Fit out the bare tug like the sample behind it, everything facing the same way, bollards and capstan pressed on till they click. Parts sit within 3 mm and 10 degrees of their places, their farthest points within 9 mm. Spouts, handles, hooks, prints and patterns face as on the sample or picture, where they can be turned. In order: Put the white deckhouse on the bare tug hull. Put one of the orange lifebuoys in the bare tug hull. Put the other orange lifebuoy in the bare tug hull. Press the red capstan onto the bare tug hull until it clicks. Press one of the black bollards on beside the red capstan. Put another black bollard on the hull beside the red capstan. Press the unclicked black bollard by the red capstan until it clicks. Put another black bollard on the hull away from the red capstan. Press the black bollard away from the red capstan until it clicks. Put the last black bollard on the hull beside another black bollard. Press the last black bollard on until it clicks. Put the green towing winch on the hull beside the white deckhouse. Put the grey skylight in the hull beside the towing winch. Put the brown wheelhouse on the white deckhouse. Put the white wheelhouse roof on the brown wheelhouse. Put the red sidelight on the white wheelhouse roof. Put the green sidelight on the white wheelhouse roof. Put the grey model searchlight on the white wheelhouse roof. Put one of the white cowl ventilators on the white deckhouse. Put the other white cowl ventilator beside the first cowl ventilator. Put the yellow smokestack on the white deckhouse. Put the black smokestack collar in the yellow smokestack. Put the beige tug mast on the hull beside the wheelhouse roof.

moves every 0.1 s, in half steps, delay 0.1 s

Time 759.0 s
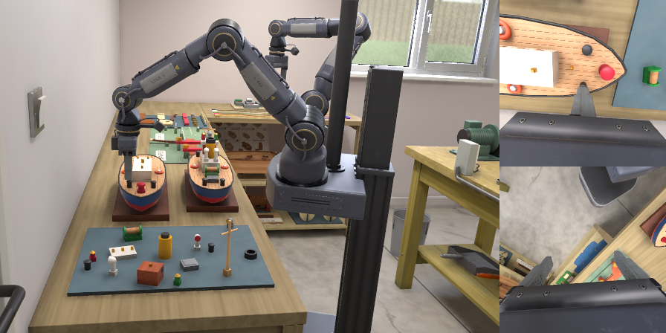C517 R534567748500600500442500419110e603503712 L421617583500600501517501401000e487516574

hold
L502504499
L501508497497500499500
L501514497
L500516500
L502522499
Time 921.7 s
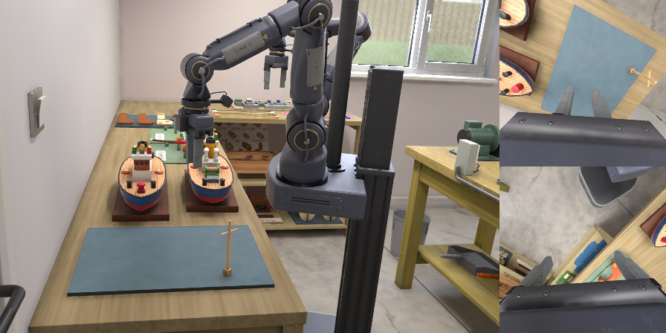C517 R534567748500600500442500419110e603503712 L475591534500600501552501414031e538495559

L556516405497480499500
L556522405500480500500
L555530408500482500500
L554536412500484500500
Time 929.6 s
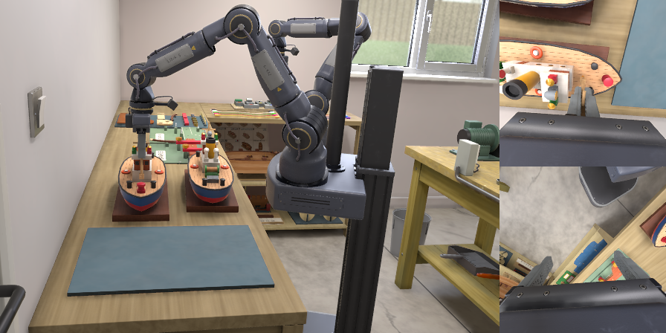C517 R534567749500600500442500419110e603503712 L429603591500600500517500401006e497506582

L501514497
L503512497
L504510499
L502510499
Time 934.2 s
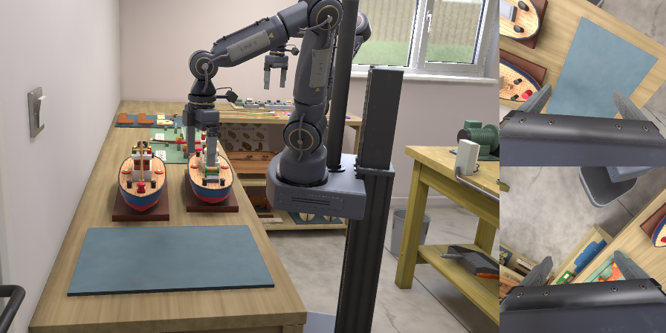C517 R534567748500600500442500419110e603503712 L475589547500600500549500413110e544495559

L500500500
hold
hold
hold
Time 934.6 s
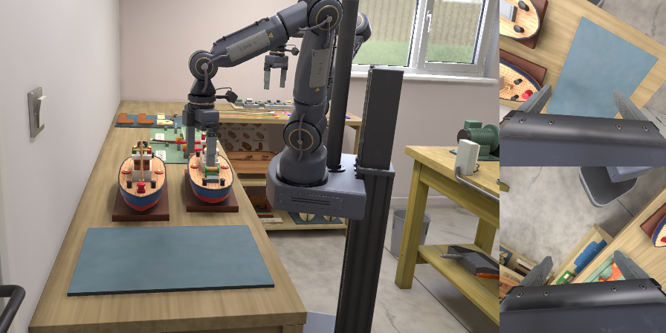C517 R534567748500600500442500419110e603503712 L475589547500600500549500413110e543495559

hold
hold
hold
hold
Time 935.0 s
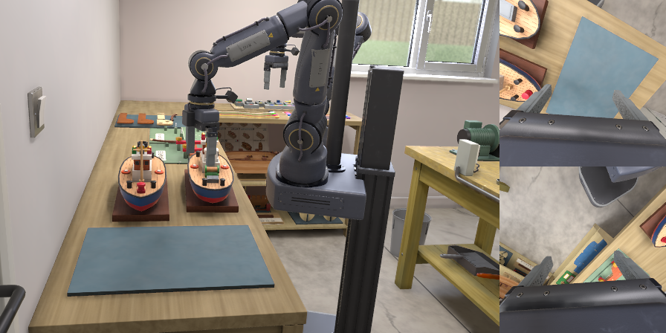C517 R534567748500600500442500419110e603503712 L475589547500600500549500413110e543495559

done
